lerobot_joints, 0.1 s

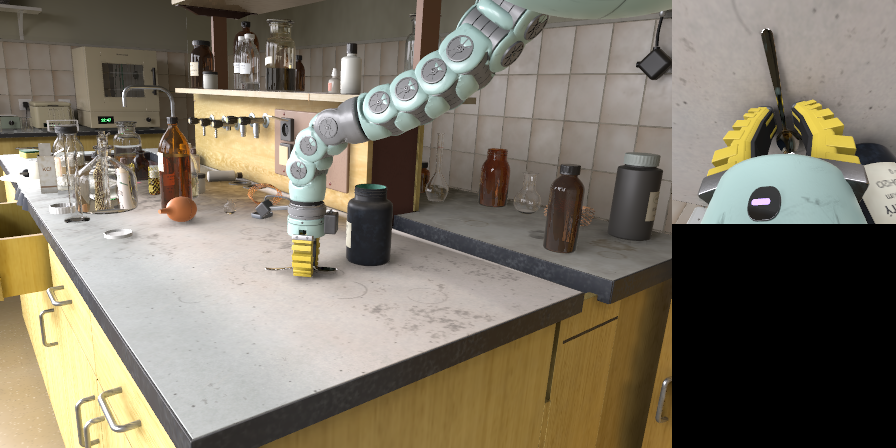R joints -54 11 -12 9 -22 -24 -15, 335 358 12, 1 1 -100, 100 0 1, 19. Torso joints 860. Camera -562 166 332, 96 15 -25, 16 -99 3
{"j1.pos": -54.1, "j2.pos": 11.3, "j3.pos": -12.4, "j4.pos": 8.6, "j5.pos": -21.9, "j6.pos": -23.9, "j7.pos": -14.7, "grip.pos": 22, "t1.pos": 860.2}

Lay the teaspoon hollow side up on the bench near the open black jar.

{"j1.pos": -54.3, "j2.pos": 11.1, "j3.pos": -12.5, "j4.pos": 9.1, "j5.pos": -22.2, "j6.pos": -24.2, "j7.pos": -14.8, "grip.pos": 32, "t1.pos": 860.1}
